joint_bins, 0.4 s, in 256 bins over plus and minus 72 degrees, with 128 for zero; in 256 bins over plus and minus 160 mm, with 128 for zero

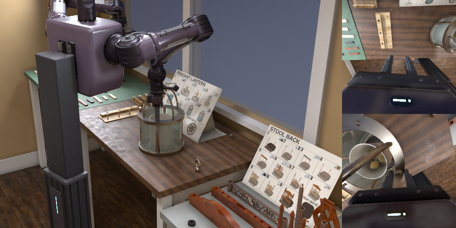R joints 105 22 -128 119 -55 -3 -134, 353 -84 202, 0 0 -100, -69 -72 0, 30. L joints 128 52 -132 97 -77 21 -72, 496 330 366, 0 0 -100, -37 -93 0, 32. Torso joints 929. Base. Camera -988 -1392 990, 68 62 -38, 67 -74 0

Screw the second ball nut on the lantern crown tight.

132 125 124 128 133 130 84 29 128 128 128 128 128 128 128 75 128 128 128 128
